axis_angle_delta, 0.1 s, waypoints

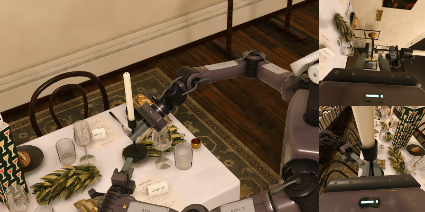R 652 -71 327, 61 61 -50, 71 -70 0, 8. L 649 -4 247, -2 -100 0, 0 0 100, 38. Camera 167 1228 1540, 22 -75 -62, -97 -24 -5

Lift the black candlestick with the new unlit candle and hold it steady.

right position: 0.0 0.0 0.0; rotation: 0.14 0.30 -0.94 0.4; gripper: 0.0
left position: 0.1 -2.1 0.1; rotation: -0.01 -1.00 0.01 0.8; gripper: 2.4
